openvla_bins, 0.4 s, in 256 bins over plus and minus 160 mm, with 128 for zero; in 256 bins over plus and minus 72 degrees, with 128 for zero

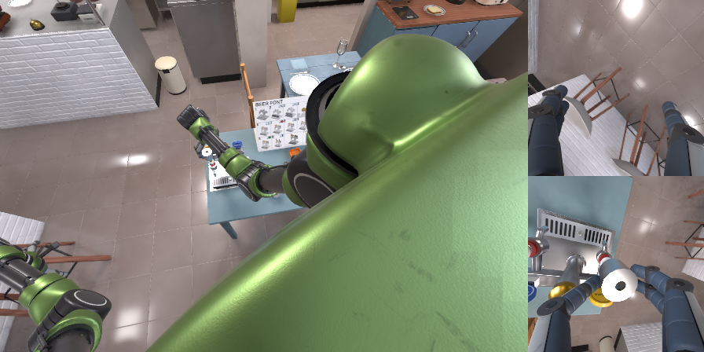R -265 -109 926, -25 55 79, -83 30 -47, 39, tips 0 -28 145, 12 28 147, -12 28 146. L -782 305 708, -44 24 86, 63 76 12, 126, tips 0 75 145, 12 -74 147, -12 -74 147. Base. Head -48 63. Camera 1816, 0 -45 -89

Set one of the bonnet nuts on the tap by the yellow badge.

129 134 140 129 129 127 49 128 128 128 128 128 128 128 128 128 128 128 128 128 128 128 255 128 128 128 128 128 128 128 128 128 128 128 128 128 128
